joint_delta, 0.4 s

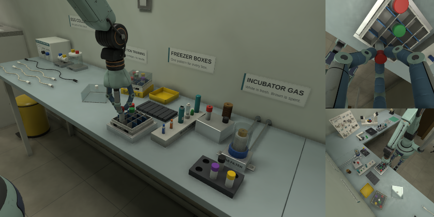R joints -3 19 115 -4 35 84, 427 16 102, 5 -3 -100, 22 -97 4, 16, tips 0 -14 146, 14 9 146, -15 9 146. Torso joints 247. Base. Camera -2 -529 469, 68 56 -47, 65 -76 4

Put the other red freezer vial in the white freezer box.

R500526506496467504486t500507497i489494494m509495495 B500500500
